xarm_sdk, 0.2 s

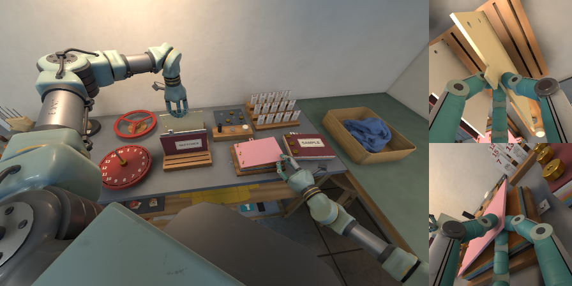R 586 -25 63, 69 72 -8, 2 -13 -99, 4, tips 0 -12 147, 6 6 147, -7 6 147. L 538 446 157, 0 0 -100, 80 60 0, 0, tips 0 9 145, 6 -4 144, -4 -4 145. Base. Head 28 48. Camera 96 38 624, 58 31 -75, 46 -89 0
right.set_servo_cartesian([586.2, -24.6, 62.6, -94.8, -6.0, -42.9])
right.set_gripper_position(24)
right.move_thumb(0.0, -12.1, 147.1)
right.move_index(6.5, 5.6, 146.9)
right.move_middle(-7.5, 5.8, 147.1)
left.set_servo_cartesian([537.6, 446.3, 157.3, 179.9, -0.1, 126.8])
left.set_gripper_position(0)
left.move_thumb(0.0, 9.3, 145.4)
left.move_index(5.7, -4.5, 144.2)
left.move_middle(-4.2, -4.3, 145.0)
base.move(0.0, 0.0, 0.0)
head.move(27.7, 48.4)

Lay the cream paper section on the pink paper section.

right.set_servo_cartesian([592.6, -42.9, 61.6, -99.6, -5.8, -41.9])
right.set_gripper_position(69)
right.move_thumb(0.0, -16.1, 146.1)
right.move_index(12.5, 8.6, 145.9)
right.move_middle(-12.5, 8.8, 146.1)
left.set_servo_cartesian([538.3, 446.0, 206.5, 179.9, -0.1, 126.8])
left.set_gripper_position(196)
left.move_thumb(0.0, -17.0, 126.5)
left.move_index(-23.1, 13.6, 117.3)
left.move_middle(25.9, 14.5, 114.8)
base.move(-0.1, 0.1, 0.0)
head.move(27.6, 48.4)
